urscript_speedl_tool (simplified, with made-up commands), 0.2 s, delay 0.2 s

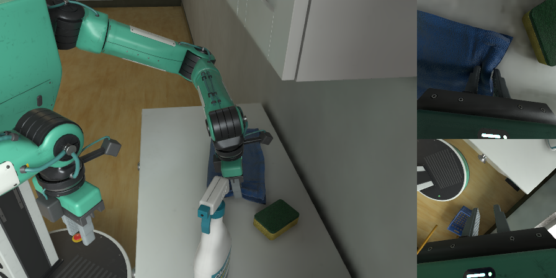R -218 495 395, 1 100 1, 84 -1 -55, 28. L 89 628 647, 21 98 0, -4 0 -100, 25. Camera 645, 1 59 81, 100 -2 0

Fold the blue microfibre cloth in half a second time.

right: speedl(in_tool([-0.003, 0.000, 0.000, 0.00, 0.00, 0.00]), a=5)
right: rq_move(190)
left: speedl(in_tool([0.001, -0.027, -0.001, 0.01, 0.01, 0.00]), a=5)
left: rq_move(245)
